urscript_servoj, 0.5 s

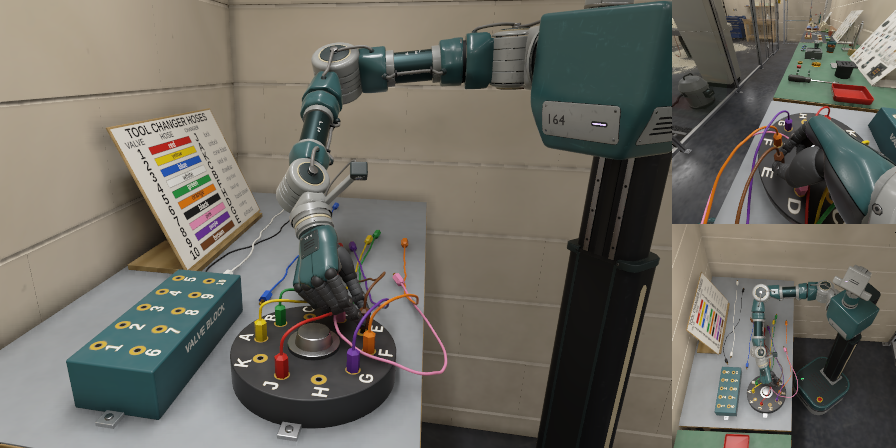R joints 86 40 -119 91 -34 24 152, 497 1 71, -41 42 -81, 71 70 1, 2, tips 17 36 125, 16 59 126, 7 45 62, -10 43 56, -22 41 51. Torso joints 779. Base. Camera 808 504 404, -45 -83 -32, -88 47 1
servoj([1.4987, 0.6906, -2.0772, 1.5964, -0.5889, 0.4234, 2.6486])
rq_move(251)
set_thumb([0.017, 0.036, 0.125])
set_index([0.016, 0.059, 0.126])
set_middle([0.007, 0.045, 0.062])
set_ring([-0.010, 0.043, 0.056])
set_little([-0.022, 0.041, 0.051])
set_torso([0.779])
set_base([0.000, 0.000, 0.0000])

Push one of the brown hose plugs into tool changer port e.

servoj([1.4821, 0.6898, -2.0727, 1.5877, -0.5874, 0.4223, 2.6356])
rq_move(255)
set_thumb([0.019, 0.065, 0.112])
set_index([0.021, 0.029, 0.112])
set_middle([0.006, 0.045, 0.062])
set_little([-0.021, 0.041, 0.051])
set_base([0.000, 0.000, 0.0001])
